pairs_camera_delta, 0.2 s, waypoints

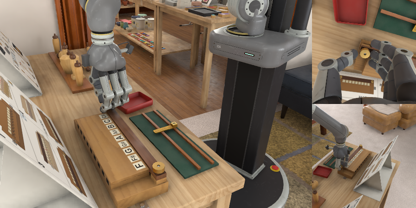R -145 -13 851, -1 88 47, 66 36 -65, 31, tips 0 -28 176, 30 25 178, 0 27 178, -30 25 178. Camera 476, 1 -88 -48

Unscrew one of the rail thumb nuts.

position x=+1 y=+0 z=+0 rotation rx=-0.2 ry=+22.4 rz=+12.1 thumb thumb_x=+0 thumb_y=+0 thumb_z=+0 index index_x=+0 index_y=+0 index_z=+0 middle middle_x=+0 middle_y=+0 middle_z=+0 ring ring_x=+0 ring_y=+0 ring_z=+0
